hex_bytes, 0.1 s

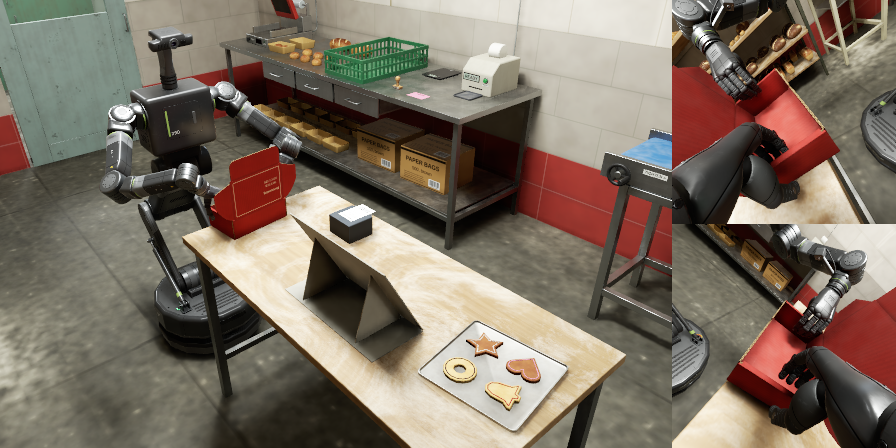R -465 979 1784, 0 100 1, 73 -1 68, 40, tips 15 19 124, 21 74 126, 4 74 125, -13 75 122, -28 77 109. L -288 1011 1950, 0 100 0, 72 0 69, 40, tips 15 -20 125, 21 -74 126, 4 -74 126, -13 -75 121, -28 -77 110. Base. Camera 1879, -2 50 86, 100 4 0

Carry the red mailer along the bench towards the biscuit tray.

7FB7FE88F80080080094B80080080080080080080080080080080080080080080080080080080080080095A800800800800800800800800800800800800800800800800800800
